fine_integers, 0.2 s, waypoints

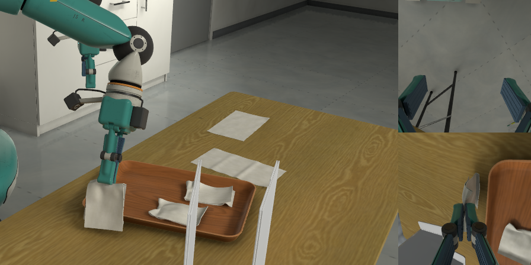R 388 -473 831, -24 -41 -88, 44 76 -47, 3. L 420 150 800, 0 0 -100, 0 100 0, 96. Camera 267 -1329 1280, 29 88 -38, 96 -28 7
38762,-47343,83111,-7616,-28271,7093,256,41951,14999,80022,7,-31405,13,9600

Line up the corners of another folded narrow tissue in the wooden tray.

40963,-43685,81456,-7733,-28238,7071,505,41961,15015,80017,7,-31409,15,9600
